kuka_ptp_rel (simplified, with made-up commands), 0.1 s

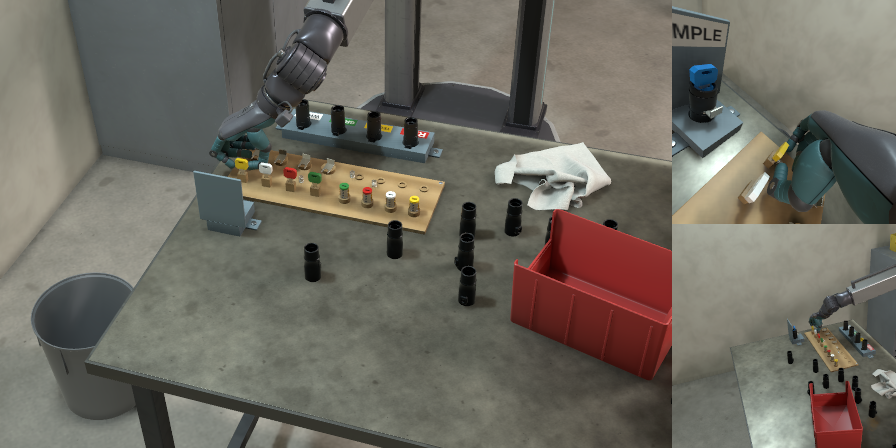R joints 7 75 312 -38 -62 91, 872 -193 12, 14 2 -99, 17 -99 0, 5, tips 17 30 104, 18 65 105, 6 36 87, -8 31 78, -18 32 70. Torso joints 676. Base. Camera 2237 465 1192, -71 -25 -66, -31 95 -3

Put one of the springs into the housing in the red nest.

PTP_REL {A1 0.03, A2 -0.18, A3 0.8, A4 -0.05, A5 0.16, A6 0.10}
GRIP(5.5)
